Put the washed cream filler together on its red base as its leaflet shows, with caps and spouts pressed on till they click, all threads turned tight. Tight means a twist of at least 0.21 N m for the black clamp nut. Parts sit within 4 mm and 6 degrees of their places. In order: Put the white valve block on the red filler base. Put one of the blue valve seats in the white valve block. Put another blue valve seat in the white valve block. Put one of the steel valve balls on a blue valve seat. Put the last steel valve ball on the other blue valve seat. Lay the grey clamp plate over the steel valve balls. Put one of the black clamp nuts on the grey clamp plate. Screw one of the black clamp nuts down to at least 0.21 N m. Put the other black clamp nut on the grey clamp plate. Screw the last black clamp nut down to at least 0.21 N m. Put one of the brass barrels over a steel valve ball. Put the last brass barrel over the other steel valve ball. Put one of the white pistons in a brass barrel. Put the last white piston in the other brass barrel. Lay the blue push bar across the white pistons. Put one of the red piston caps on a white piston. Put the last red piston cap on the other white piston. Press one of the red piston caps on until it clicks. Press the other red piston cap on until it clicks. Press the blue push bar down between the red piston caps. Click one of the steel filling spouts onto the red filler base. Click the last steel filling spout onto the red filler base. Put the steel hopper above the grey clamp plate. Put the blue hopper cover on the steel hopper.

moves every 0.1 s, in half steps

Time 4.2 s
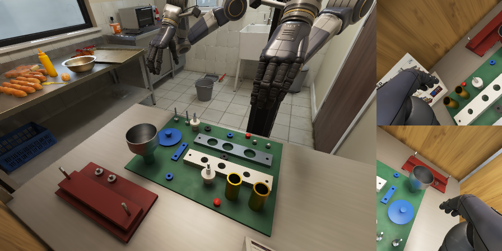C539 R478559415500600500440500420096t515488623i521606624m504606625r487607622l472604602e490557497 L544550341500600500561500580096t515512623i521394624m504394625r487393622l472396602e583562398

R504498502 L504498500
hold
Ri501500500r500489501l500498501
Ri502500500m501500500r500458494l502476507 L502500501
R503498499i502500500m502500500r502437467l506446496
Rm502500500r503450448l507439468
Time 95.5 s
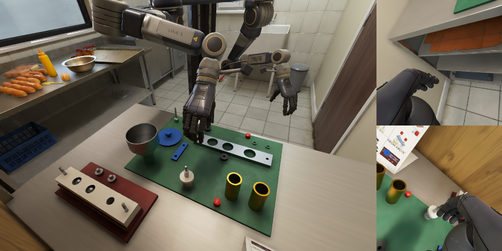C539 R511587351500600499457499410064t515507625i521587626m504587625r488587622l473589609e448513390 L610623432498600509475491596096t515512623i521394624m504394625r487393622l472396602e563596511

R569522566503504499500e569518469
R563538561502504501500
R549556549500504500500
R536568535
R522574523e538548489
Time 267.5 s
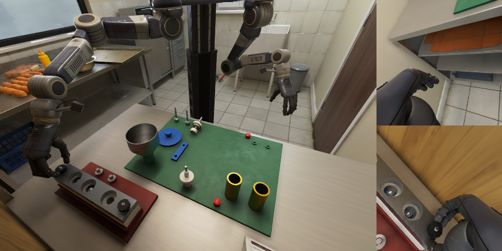C539 R397602332500600500483500401032t515524624i524571625m506570625r490540563l478539558e408528433 L610623432498600509475491596096t515512623i521394624m504394625r487393622l472396602e563596510

R501498503500448500500
R501498503500444500500i500498500r500500502
R501498503499440502500t500501501i500500501m500499501r500500502l500500501
R501498503499436502500t500509501i500501501m500491501e522522451
R501498503502436501500t501506499i500497499m500498499
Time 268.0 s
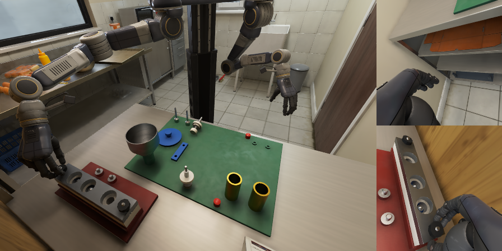C539 R397602332500600500536500407030t515526625i524572626m506569626r491540566l479539559e411539427 L610623432498600509475491596096t515512623i521394624m504394625r487393622l472396602e563596510

R503498504500456500500t502516495i499490497m500494497r499500498l500501498
Rt503525489i498484495m500489494r500500497l501500497
R502496505501518503500t503528487i498484495m500487494r500500497l501500497
R502496505501548503500t503529488i498481495m500484494r500500497l501500497
R502496505499562502500t504528488r500500497e471482559
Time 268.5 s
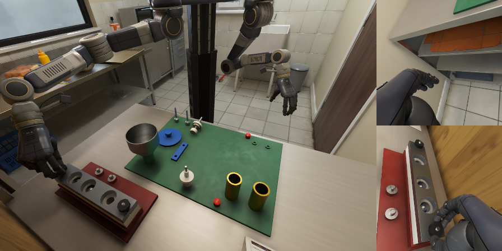C539 R397602332500600500538500408020t514533623i524569625m506566624r490540562l479539556e412540426 L610623432498600509475491596096t515512623i521394624m504394625r487393622l472396602e562596510

R502496505500564500500r500500497l500500498
R502496505500560500500t506529487r500500497l500500498e485456528
R500496504499556502500
R500496504499554502500r500501498l500501498
R500496504499550502500t506528488i497483495m499486494l500501498e506436485
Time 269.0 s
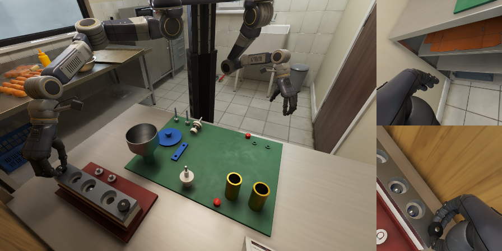C539 R397602332500600500485500401019t514532623i524568625m506566624r491540558l479540553e408528433 L610623432498600509475491596096t515512623i521394624m504394625r487393622l472396602e563596510

R501496503500548500500r499501498
R501496503500548500500l500501499
R501496503500534500500t503520492i498487496m500491496r499501499l500501499
Rt503520493m501492497
Rt503522492i498486496m501491497r500502499
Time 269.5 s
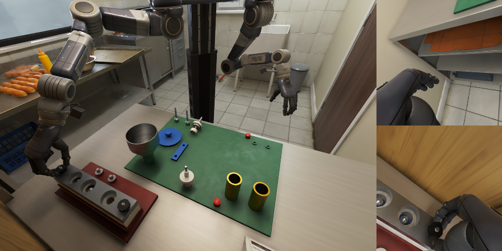C539 R397602332500600500454500411020t516532623i524568625m506565624r490542556l478541551e411517427 L610623432498600509475491596096t515512623i521394624m504394625r487393622l472396602e563596510

Rt503525490i498485496m500489496
Rt503524491i498486496m499490496
Rt501510497i499494498m500496498r500499500
Rt500499500i500501500m500501500
Rt500498500i500502500m500502500
Rt500497500i500503500m500503500
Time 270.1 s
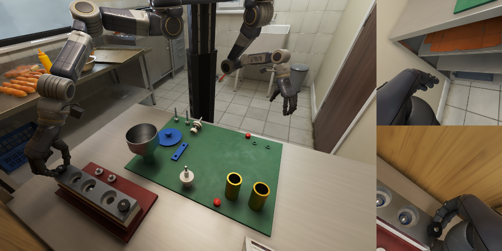C539 R397602332500600500454500411024t516529624i524570625m506567625r490542556l478541551e411517427 L610623432498600509475491596096t515512623i521394624m504394625r487393622l472396602e562596510

Rt500497500i500503500m500503500
Rt500498500m500501500
Rt500496500i499499500m500501500r500500503l500500503
Rt499497501r500499504l500499503
R503498504500484500500t499497501m500501501r500498507l501498506
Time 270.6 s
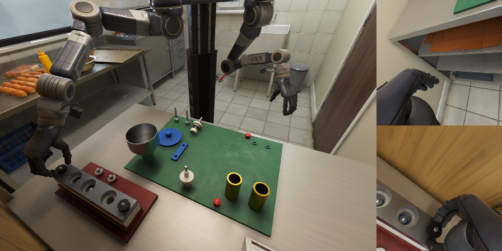C539 R397602332500600500454500411030t516525624i524571625m506569625r490542558l478541553e411517427 L610623432498600509475491596096t515512623i521394624m504394625r487393622l472396602e563596510

R501498503500464500500l500499504
R498498504497454501500r500500504
R500498504497452501500r500500502l500500502e489554521
R501498503500450500500r500500502
R504498502500446500500i500498500
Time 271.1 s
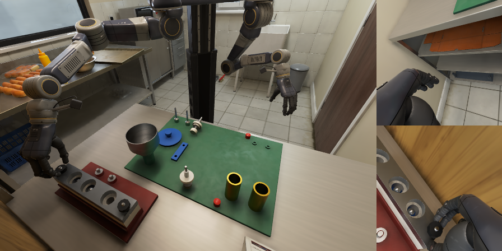C539 R397602332501600500497500400032t515523625i523571625m506570626r490540565l478540558e408530433 L610623432498600509475491596096t515512623i521394624m504394625r487393622l472396602e563596510

R503498504499444502500
R501498503499440502500t500503500i500497500m500497500r500500501l501499501
R499498502502436501500t500505500i500499500m500495500e526524448
R501500503502436501500t500505500m500497500
R503498504499456502500t500505500m501500500
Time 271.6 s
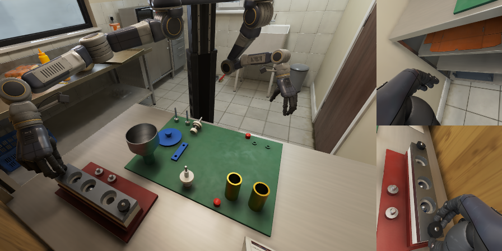C539 R397602332500600500546500411027t515528625i524571626m506567626r490540566l479539559e413540423 L610623432498600509475491596096t515512623i521394624m504394625r487393622l472396602e563596510

Rt500505500
R501498507502518501500t500507498i500495499m500495498r500500499
R501498507502548501500t502519493i499488497m500487495r500500497l500501498
R502498505500562500500t504530486i498482494m499481492l501500497e471474562
R502496505499564502500t506531485i497481494m499480491r500500497l501500497
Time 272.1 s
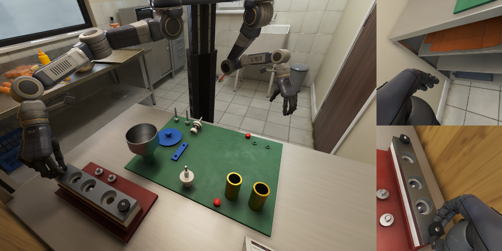C539 R397602332501600500521500402020t514533623i524569625m506567625r490540563l479539557e410538429 L610623432498600509475491596096t515512623i521394624m504394625r487393622l472396602e563596510

R502496505499560502500t506531486m499480492r500500497l501500497
R501496503499556502500r500500497
R500494504500554500500m500481492r500500497l500500498
R500496504498552499500r500500497l500500498e507434488
R500496504499550502500
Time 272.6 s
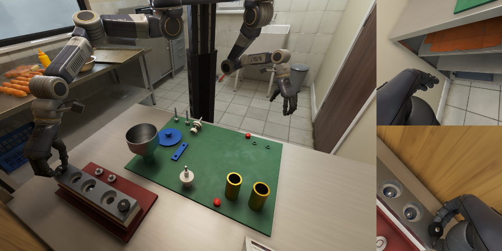C539 R397602332501600500471500404019t513533624i524568625m507566625r490540559l479539553e409524431 L610623432498600509475491596096t515512623i521394624m504394625r487393622l472396602e563596510

R500496504499548502500t507532485r500501498l500501498
R500496504500532500500
R498494504500514500500
Rt510532485r499501499l500501499
hold
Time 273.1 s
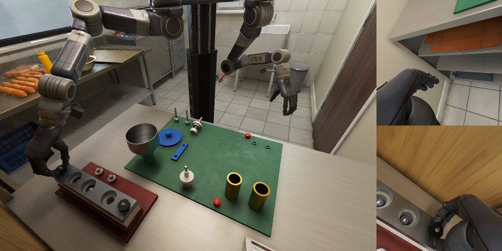C539 R398602332500600500454500411019t512532624i524567625m507566625r490541557l478541552e412516427 L610623432498600509475491596096t515512623i521394624m504394625r487393622l472396602e563596510

Rt509528488i498486496m498483493r500501499
Rt503512497i499494499m499493498
Rt499500500i500501500m500501500r501499501l500499501
Rt499498500i499502500m501502500r500499501
Rt499497500i499503500m501503500
Rt499497500i500503500m500504500
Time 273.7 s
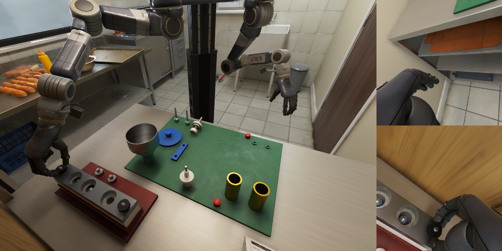C539 R397602333500600500453500411024t512530624i524570625m507568626r490540558l478540552e412516427 L610623432498600509475491596096t515512623i521394624m504394625r487393622l472396602e563596510

Rt501494500i500504500m500503500r500500502l501500502
Rt502495500i500502500r500501504l501499504
R504498502500498500500t503496500i500499500r500500504l500499503
R504500502500482500500i500497500
R501498503500464500500m499500499r500500502l500500502
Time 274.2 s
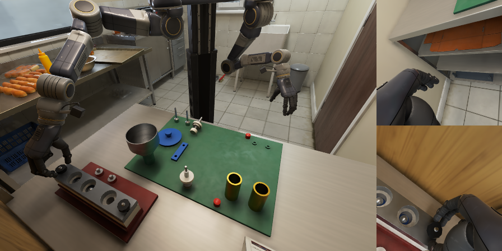C539 R397602332500600500458500409033t514524624i524572625m507571626r490540562l478539556e411517428 L610623432498600509475491596096t515512623i521394624m504394625r487393622l472396602e563596510

R500498504500454500500r500500502
R500498504500452500500
R501500503500450500500r500500502l501500502e495558513
R503500504499448502500r500500502
R503498504499444502500i500498500l500500502
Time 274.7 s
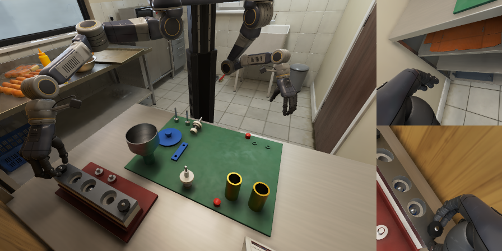C539 R397602332500600500502500400033t515523624i524572626m506571625r491540565l479539559e409533433 L610623432498600509475491596096t515512623i521394624m504394625r487393622l472396602e563596510

R501496503500440500500t500501501i500499500m500499501l500500501
R499498502500436500500t500504501m500490501e524528447
R499500502499436502500
R503500504499456502500t500506500m500501500
R503500506t501503499i500498499m500496498
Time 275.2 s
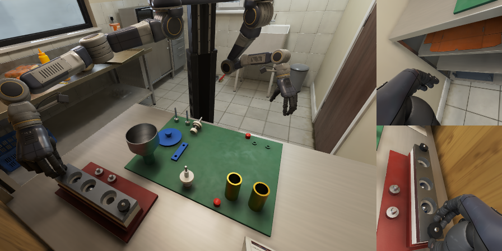C539 R397602332501600499550499413027t515527625i524571626m506566627r490540566l479539559e414540421 L610623432498600509475491596096t515512623i521394624m504394625r487393622l472396602e563596510

R502498508502518501500t501512496i499493498m500492496r500500499l500500499
R501496507502550501500t503523491i498487497m500485494r500500497l500500497
R501496507502562501500t504534485i498482495m500480491l501500497e472474560
R501496507499564502500t506532486r500500497
R499496506499560502500m499479491r499500497l501501498
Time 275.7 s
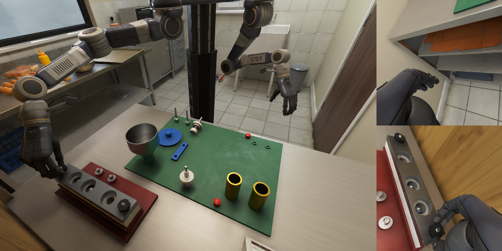C539 R397602332500600500516500401019t510533623i524566625m508567626r491540562l479539557e409536431 L610623432498600509475491596096t515512623i521394624m504394625r487393622l472396602e563596510

R499496506499556502500t511531486i497486496l500500498e492444511
R499496506499554502500t513531486i497487496m497478490r500500497l500500498
R497496505500552500500t514531486l500500498
R497496505500552500500t515531486r500501497l500501498
R497496505499550502500
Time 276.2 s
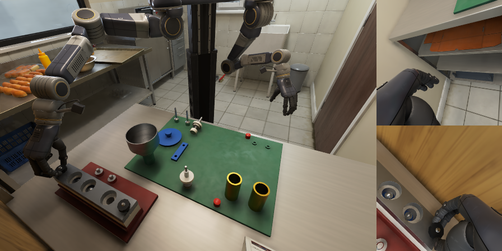C539 R398602332501600500468500405018t508533623i525565625m507567626r490540559l479540553e410521430 L610623432498600509475491596096t515512623i521394624m504394625r487393622l472396602e563596510

R497496505499536502500t516531486l500501498
hold
Rt518531485r500501499l500501499
hold
Rt516527489i497489496m498482492
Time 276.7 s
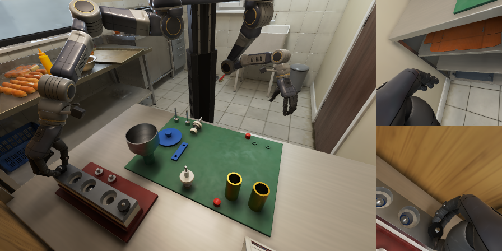C539 R398602332500600499455500411018t509533623i525566625m507566626r490542557l478541551e412516427 L610623432498600509475491596096t515512623i521394624m504394625r487393622l472396602e563596510

Rt507512497i498495499m499492497
Rt499500500i500501500m501500500r500499500
Rt499498500i500501500m501502500
Rt499497500i500502500m501503500
Rt500496500i500503500m500504500
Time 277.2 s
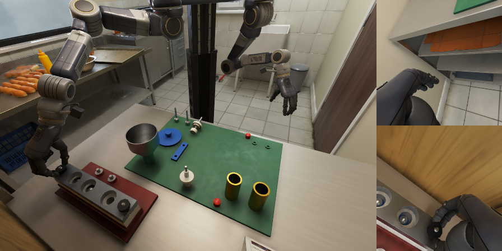C539 R397602332500600500454500411023t508530623i525569625m507569626r490541557l478541551e412516427 L610623432498600509475491596096t515512623i521394624m504394625r487393622l472396602e563596510

Rt503493501i499504500r500499502l500499501
Rt505494501i498505500m499501500r500499506l501498505
Rt505496501m499499499l500499504
R504496502500484500500i499499500
R503496504500464500500t502500500i500496500r500500502l500500502
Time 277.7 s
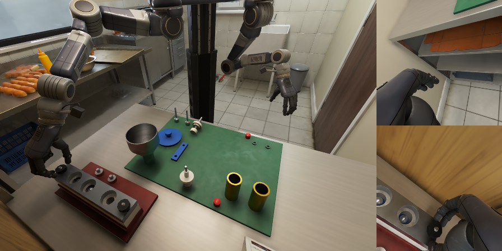C539 R397602332500600500458500409034t513523624i524574625m506570625r490540562l478540555e411517428 L610623432498600509475491596096t515512623i521394624m504394625r487393622l472396602e563596510

R500498504500454500500r500500502
R498498504500452500500t501500500r500500502
R501500503500450500500r500500502l500500502
R503500504500446500500
R503498504499444502500r500500501e506548485
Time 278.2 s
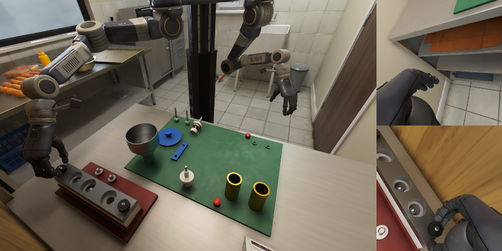C539 R397602333501600500502500400032t515523624i524572625m506570625r490540565l478539558e409533433 L610623432498600509475491596096t515512623i521394624m504394625r487393622l472396602e563596510

R501498503499440502500t500502500i500499500m500498500l501500501
R501498503499436502500t500505500i500499500m500500501
R503498504500436500500m501500500
R503498504500456500500t500505500m500500499
Rt500504500m500500499
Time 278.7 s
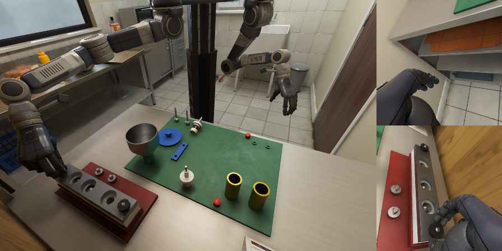C539 R397602332501600500552499415028t515528624i524571626m507570625r490540566l479539559e414541421 L610623432498600509475491596096t515512623i521394624m504394625r487393622l472396602e563596510

R500498504501518503500t500501500i500499500m500499500e487492520
R500496504501550503500t501509497i499494499m500494499r500501499l500500499
R502496505500562500500t502519493i499489497m500490497r500500497l500500497
R501496503498562499500t502521492i499488497m499488496e480466541
R499496502497560501500t504522492i498487497m499485495r500500497
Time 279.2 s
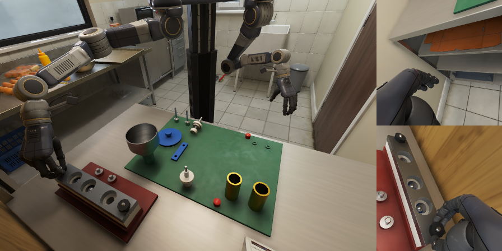C539 R398602333501600500516500401021t513533623i524568625m507570625r490540563l479540557e409536431 L610623432498600509475491596096t515512623i521394624m504394625r487393622l472396602e562595510

R496496503499556502500t506525490i498488497m499483494r500500497l501501498
R496496503500552500500t509528488i497487496m499482493l501501498
R495496502499552502500t511529486i497486495m499481492r500500497l500501498e508434481
R494496503499552502500t513529486l500500498
R492494502499550502500t516529487i496488496r500501497l500500498
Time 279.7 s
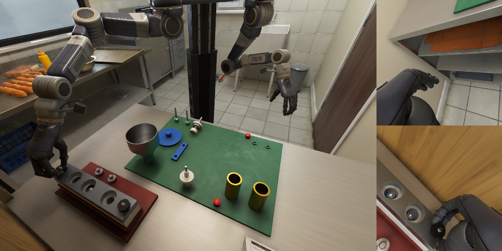C539 R399602332501600500468500405017t505535622i526565624m506570625r491540559l479541554e410521430 L610623432498600509475491596096t515512623i521394624m504394625r487393622l472396602e563596510

R489494503501536503500e518458471
Rt520528487l500501498e511476483
Ri496485495m499484493r499501499
hold
Rt515525489i497486496m500487495
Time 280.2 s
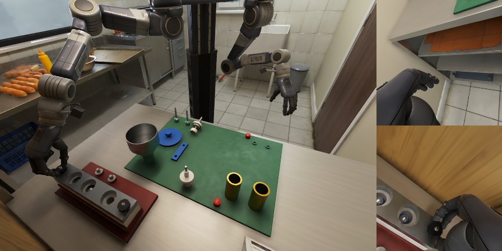C539 R397602333500600500455500411016t511535622i525569625m505564623r490541557l478541551e412515427 L610623432498600509475491596096t515512623i521394624m504394625r487393622l472396602e562596510

R502494501500502500500t504510497i498493498m501498499
Rt497499500i499498500m501505502r501499500
Rt497498500i499500500m501506502
Rt498497500i499501500m500507501
Rt499497499i500502499m500506500
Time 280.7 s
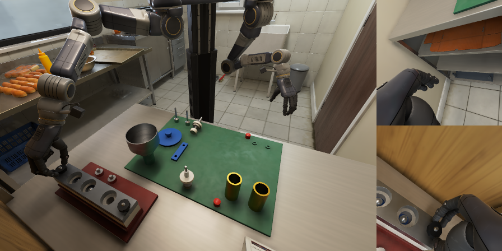C539 R397602333500600500454500411023t508532623i525571625m506570625r491541557l478541551e412515427 L610623432498600509475491596096t515512623i521394624m504394625r487393622l472396602e563596510

R501498503t500497500m500503500
Rm500499500
Rt503494501i499500500m500497500r499500503l500499503
R501498503500484500500t505494501i499498500m500498500r499499504
R501498503500464500500t505495502i499498501r499500507l501497504
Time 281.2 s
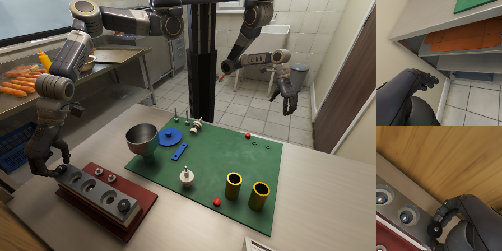C539 R397602333500600500462500408030t512525623i525571625m506570625r490540560l478540554e411517428 L610623432498600509475491596096t515512623i521394624m504394625r487393622l472396602e563596510

R500498504500454500500t504497501i499499501r500500505l500499505
R500498504500452500500
R501498503500450500500t501500500r500500502l500500503
R501500503499448502500
R503500504499444502500e506548489
